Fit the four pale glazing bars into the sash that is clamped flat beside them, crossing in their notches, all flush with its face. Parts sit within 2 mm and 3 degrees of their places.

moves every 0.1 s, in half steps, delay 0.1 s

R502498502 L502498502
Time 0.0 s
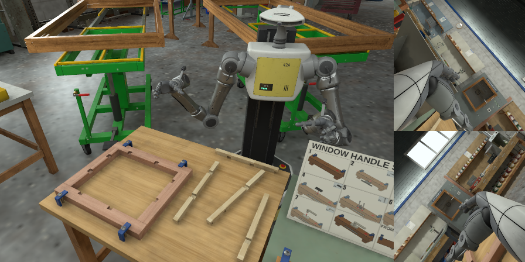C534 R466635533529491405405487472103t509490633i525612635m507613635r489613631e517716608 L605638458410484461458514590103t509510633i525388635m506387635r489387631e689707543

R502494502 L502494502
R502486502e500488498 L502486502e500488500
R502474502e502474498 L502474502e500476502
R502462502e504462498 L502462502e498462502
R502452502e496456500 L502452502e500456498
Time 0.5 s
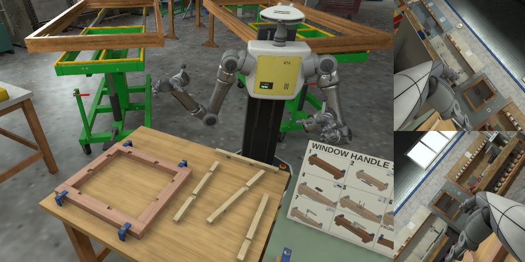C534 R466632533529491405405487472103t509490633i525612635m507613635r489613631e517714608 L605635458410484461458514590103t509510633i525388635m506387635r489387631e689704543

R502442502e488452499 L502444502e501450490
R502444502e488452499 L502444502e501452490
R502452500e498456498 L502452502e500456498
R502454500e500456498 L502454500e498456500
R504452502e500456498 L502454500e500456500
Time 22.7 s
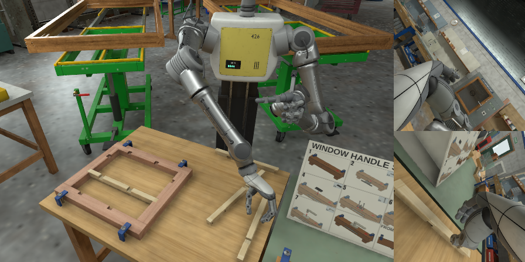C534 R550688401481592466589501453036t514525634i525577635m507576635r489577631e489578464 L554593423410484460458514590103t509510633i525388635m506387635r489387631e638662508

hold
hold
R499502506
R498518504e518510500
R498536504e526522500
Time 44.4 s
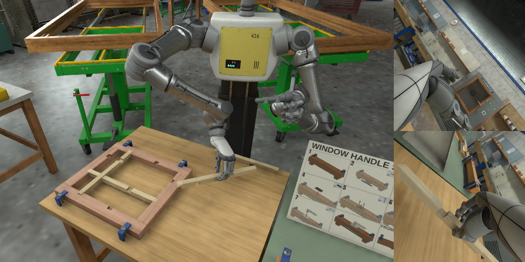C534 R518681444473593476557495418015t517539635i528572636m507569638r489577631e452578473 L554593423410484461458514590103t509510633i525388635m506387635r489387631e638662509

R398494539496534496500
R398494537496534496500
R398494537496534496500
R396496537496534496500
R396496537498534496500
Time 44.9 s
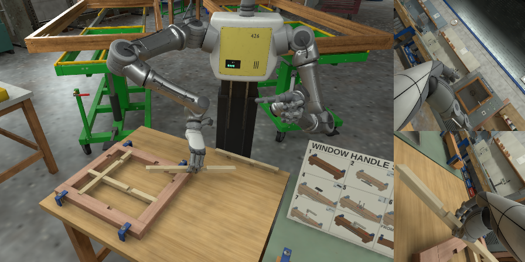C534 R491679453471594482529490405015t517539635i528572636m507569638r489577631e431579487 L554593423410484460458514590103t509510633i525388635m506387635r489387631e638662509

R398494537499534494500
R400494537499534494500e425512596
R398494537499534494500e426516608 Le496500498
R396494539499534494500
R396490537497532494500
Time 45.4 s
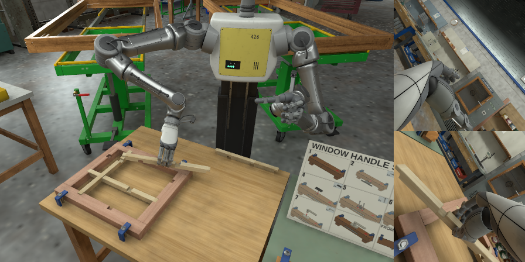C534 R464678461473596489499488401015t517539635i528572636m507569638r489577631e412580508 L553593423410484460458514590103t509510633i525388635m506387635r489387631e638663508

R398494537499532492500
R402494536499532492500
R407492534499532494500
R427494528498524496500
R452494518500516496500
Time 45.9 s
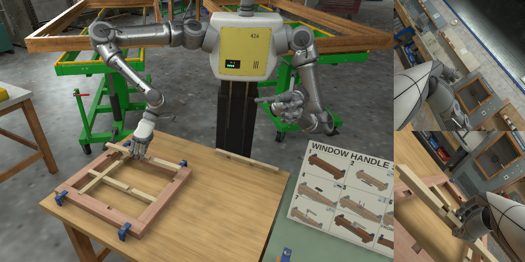C534 R440678469477597495472488405015t517539635i528572636m507569638r489577631e402573529 L553593423410484460458514590103t509510633i525388635m506387635r489387631e638662509

R479496508
hold
hold
hold
hold
hold
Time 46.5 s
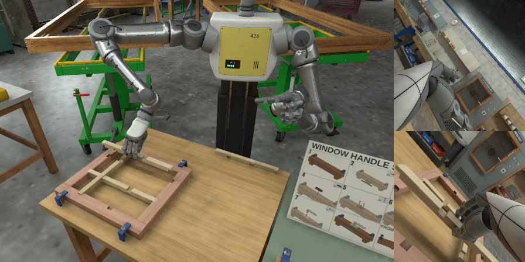C534 R433677471479598497466489407015t517539635i528572636m507569638r489577631e401570534 L553593423410484460458514590103t509510633i525388635m506387635r489387631e638662509

R504498502
R506498503
hold
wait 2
R502500502 L502502502
R502514502e503514494 L502516502e498518498
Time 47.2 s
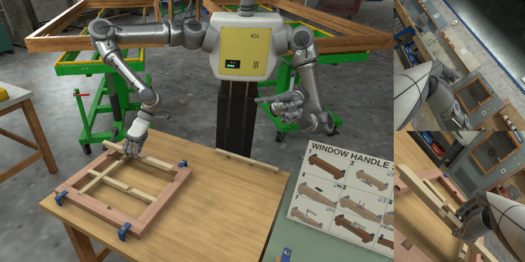C534 R434677471479598497466489407015t517539635i528572636m507569638r489577631e401571534 L553593423410484460458514590103t509510633i525388635m506387635r489387631e638662509

R502532500e503534494 L504534502e500536498
R502544500e500548496 L504546500e500546498
R502544500e500548496 L504546500e498546502
R502540502e500542498 L502540502e498542498
R502526502e500532500 L502526504e501532492
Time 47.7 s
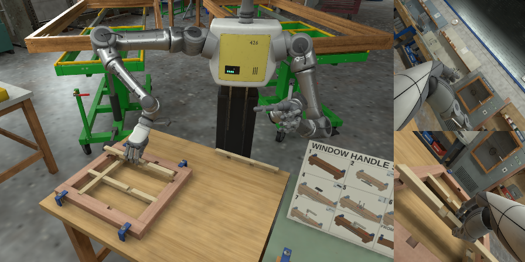C534 R434685471479598497466489407015t517539635i528572636m507569638r489577631e401579533 L553601423410484460458514590103t509510633i525388635m506387635r489387631e638671509

hold
L504500502
hold
hold
hold
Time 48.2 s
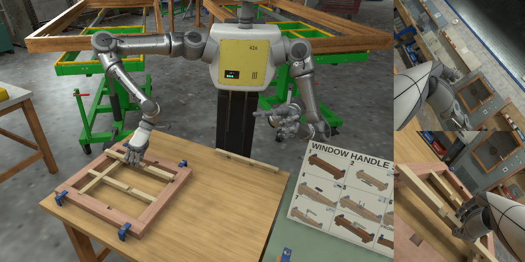C534 R434690471478598496466489407015t517539635i528572636m507569638r489577631e401583533 L553605423410484460458514590103t509510633i525388635m506387635r489387631e638675509

R502500500498502498500
R502504502
R502512502498502498500
R502518502
R502522502
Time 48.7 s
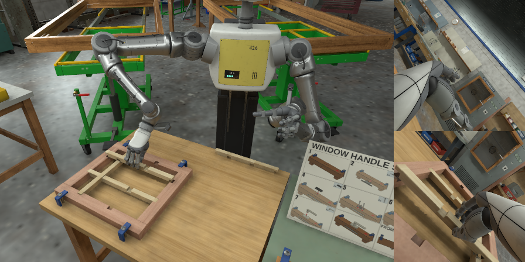C534 R434692471480598496464489407015t517539635i528572636m507569638r489577631e401584533 L553605423410484460458514590103t509510633i525388635m506387635r489387631e638675509

R504522502
R504520500e498528504
R502516500e492540523
R502510502e491538529
R502506502e494530524
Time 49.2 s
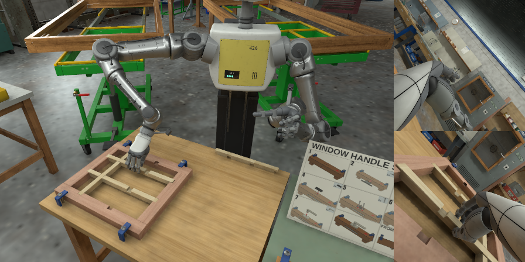C534 R434697471480598496464489407015t517539635i528572636m507569638r489577631e400590534 L553606423410484460458514590103t509510633i525388635m506387635r489387631e638675508

R502502502e499518512
hold
hold
hold
Rt502509497i500497499m499492497
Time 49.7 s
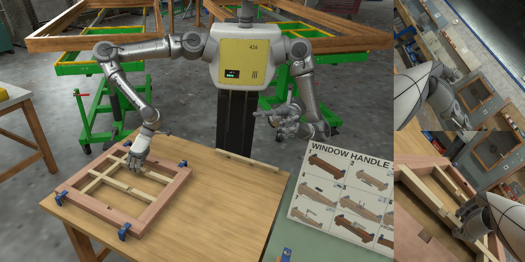C534 R434698471480598496464489407015t517539635i528572636m507569638r489577631e400594537 L553606423410484460458514590103t509510633i525388635m506387635r489387631e638675509

Rt501503499i500499500m500497499
R502490502t500499500i500501500m500501500
R504474502r500501500
R518450504498500498500t500499500i500501500m500501500r500502500
R537434507498500496500i500501500
R569434512499502494500t499496500i499502500m500502499r500504500
R591448514497502490500t499493500i498504500m499503498r500506500
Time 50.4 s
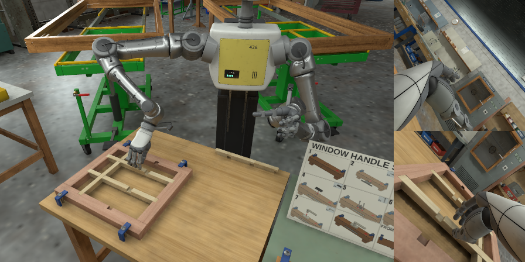C534 R437689472482598495464489407019t516537635i528574636m507571638r489579631e399589539 L553605423410484460458514590103t509510633i525388635m506387635r489387631e638675509

R607472514497502488500t498490499i497506499m499505497r500509500
R613490514497502488500t499491499i498505499m499505498r500507500
R617498516497502486500i499502499m500503499e527560426
R617500518497502486500i500499500r499500500e533564421
R617498518497502486500i500498500r500498500
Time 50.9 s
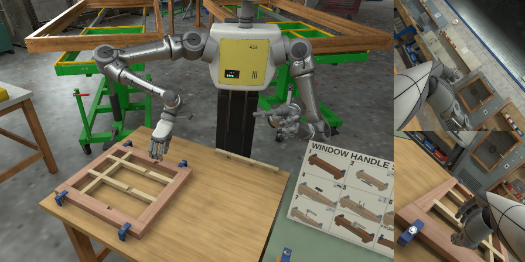C534 R464683476492599493461490409036t514525634i525580635m506577635r489588631e403597528 L553606423410484460458514590103t509510633i525388635m506387635r489387631e638675509

R615498516497502488500i500497500r500497500e555560402
R595500514499502490500r500497500e574498370
R571500510499502492500r500497500e581448361
R556498507501502494500r500497500e583446383
R555498509501502494500r500497500e572482416
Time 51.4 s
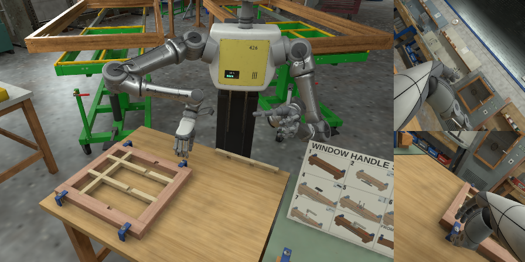C534 R489683480503599490458492410035t514525634i525577635m507577635r489585631e419603500 L553605423410484460458514590103t509510633i525388635m506387635r489387631e638675509

R575496513499502492500r500497500e574522430
R599498517499502490500e597536420
R613500516499502488500r500497500e629520407
R617500516497502486500e648506411
R615500516497502486500r500497500e653496425
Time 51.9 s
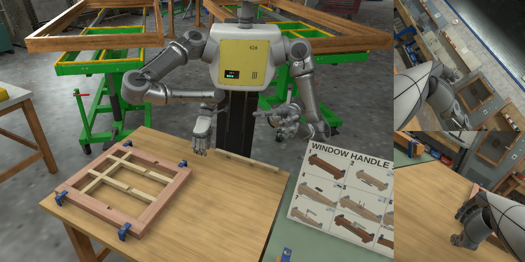C534 R508683484510599490456495410035t514525634i525577635m507577635r489581632e444606479 L553605423410484460458514590103t509510633i525388635m506387635r489387631e638675509

R613498518497502488500e656488438
R613498518499502488500r500498500e659480454
R611500518499502486500e653470467
R601510517499502488500e640474482
R587518516499502490500e607492493
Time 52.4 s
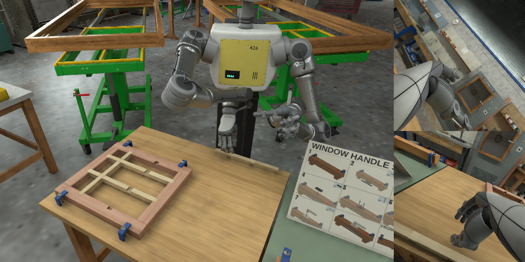C534 R538683488521597487454498411035t514525634i525577635m507577635r489577631e486603465 L554606423410484460458514590103t509510633i525388635m506387635r489387631e638675509

R557522511499502492500e560514503
R526522504e520518504
R506514503
hold
hold
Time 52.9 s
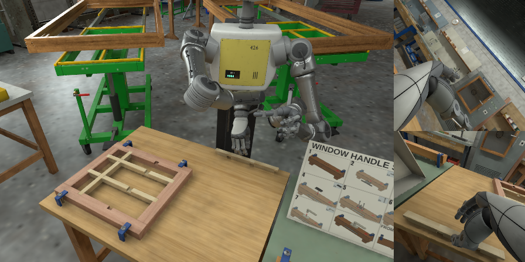C534 R554688491528595486452501412035t514525634i525577635m507577635r489577631e502605466 L554606423410484460458514590103t509510633i525388635m506387635r489387631e638675509

R498498502
hold
hold
R496500502
R494500501
hold
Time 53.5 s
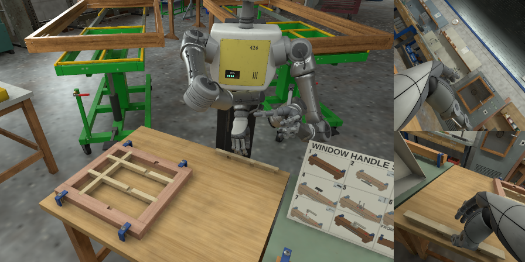C534 R554688491528595486452501412035t514525634i525577635m507577635r489577631e502605466 L554606423410484460458514590103t509510633i525388635m506387635r489387631e638675509

hold
hold
R500516504
R500536504498498500500
R500550502
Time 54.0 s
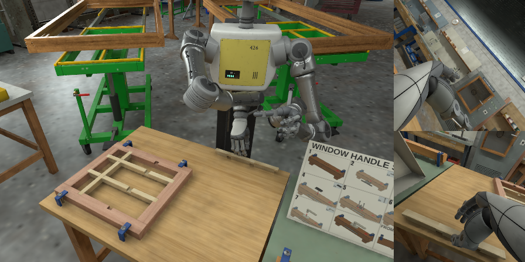C534 R554689491528595486452501412035t514525634i525577635m507577635r489577631e502605466 L554606423410484460458514590103t509510633i525388635m506387635r489387631e638675509

R500550502
R500540502
R500528502
R498514502500500502500
R498504504
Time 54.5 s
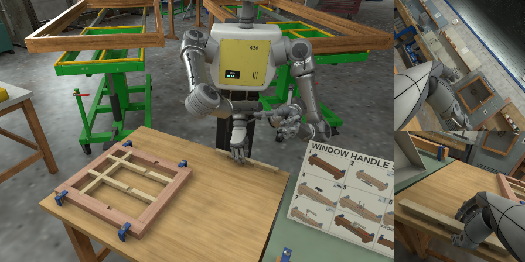C534 R554701491528595485453500412035t514525634i525577635m507577635r489577631e503613468 L554606423410484460458514590103t509510633i525388635m506387635r489387631e638675509

R498500502500500500500
hold
Rt501506500i500495500m500494500
R500498502t501509501i502495500m501495501
Rt501509501i502495500m500495501
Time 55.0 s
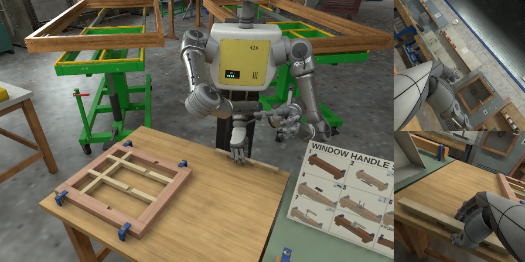C534 R554701491527595485453500412030t515528634i525574635m507574635r489577631e503613468 L554606423410484460458514590103t509510633i525388635m506387635r489387631e638675509

Rt502510501i501495501m500495501
Rt502512499i499495500m500494500
Ri499495500m500493499
Rt503516496i499495500m500492498
Rt504520494
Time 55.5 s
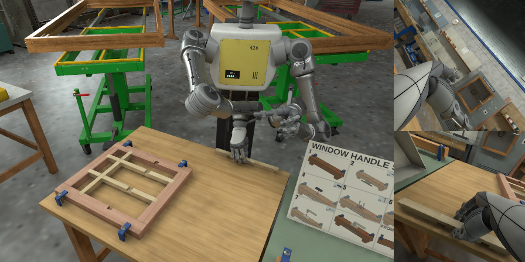C534 R554701491527595485453500412016t516537635i527569636m507569637r489577631e503613468 L554606423410484460458514590103t509510633i525388635m506387635r489387631e638675509

hold
Rt504520494
Rt504520494
Rm499491497
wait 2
R498490502
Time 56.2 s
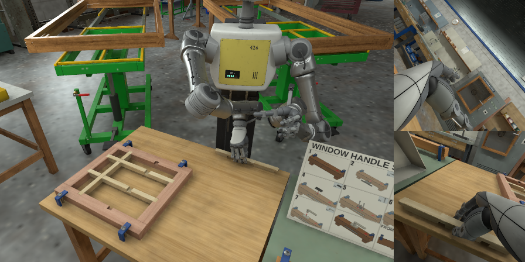C534 R554701491527595485453500412014t517540635i527571638m507570638r489577631e503613468 L554606423410484460458514590103t509510633i525388635m506387635r489387631e638675509

R498476502
R498454502
R496440502
R488436497
R480448494
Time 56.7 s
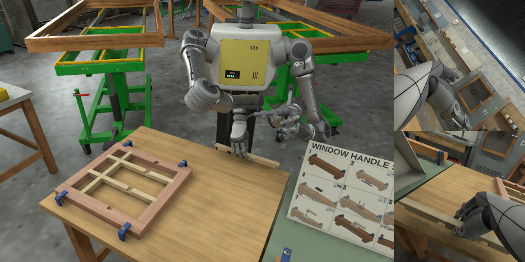C534 R553691491527595485453500412014t517540635i527572638m507571638r489577631e503607466 L554606423410484460458514590103t509510633i525388635m506387635r489387631e638675509

R484468497
hold
hold
hold
hold
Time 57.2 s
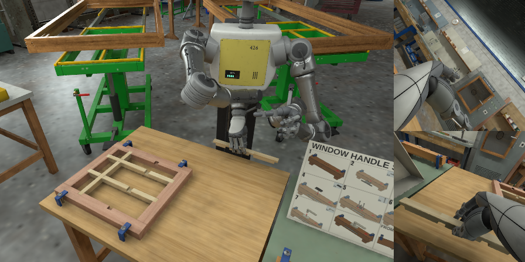C534 R551686490527595485453500412014t517540635i527572638m507571638r489577631e500601465 L554606423410484460458514590103t509510633i525388635m506387635r489387631e638675509

R484490499500506500500
R466480493500512500500
R441480483500522500500e468456495
R420484475500532502500e479426492
R408490472500536502500e480418494
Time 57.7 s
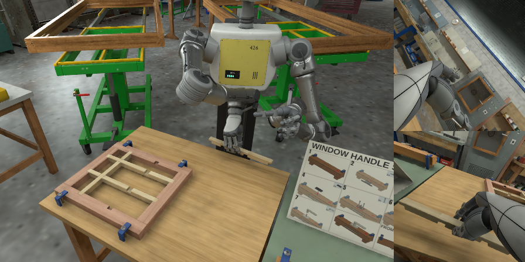C534 R543683487526595483443500418014t517540635i527572638m507571638r489577631e496598464 L554606423410484460458514590103t509510633i525388635m506387635r489387631e638675509

R404494471500538502500e454444500
R400496469500540504500e425470505
R398498469500540504500e411478510
R400500469500538502500e404480516
R402498469500538502500
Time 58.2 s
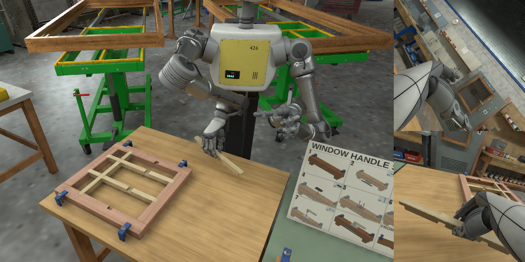C534 R518682478517595475419499441014t517540635i527572638m507571638r489577631e482585464 L554606423410484460458514590103t509510633i525388635m506387635r489387631e638675508

R404496469500538504500
R404500471500538504500
R404500471500538504500
R404498469500538502500
R404496469500538502500e418490543
